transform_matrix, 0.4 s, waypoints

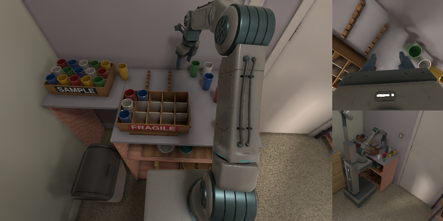R 685 60 146, 12 11 -99, 68 -73 0, 67. Base. Head 0 54. Camera -4 150 685, 58 0 -81, 0 -100 0
matrix: 0.724 0.680 0.116 0.685 0.672 -0.733 0.106 0.060 0.157 0.001 -0.988 0.146; gripper: 0.067
base: 0.000 0.000 0.000
head: 0.000 0.950

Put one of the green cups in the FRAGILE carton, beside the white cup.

matrix: 0.719 0.677 0.158 0.745 0.662 -0.736 0.140 -0.017 0.211 0.004 -0.977 0.132
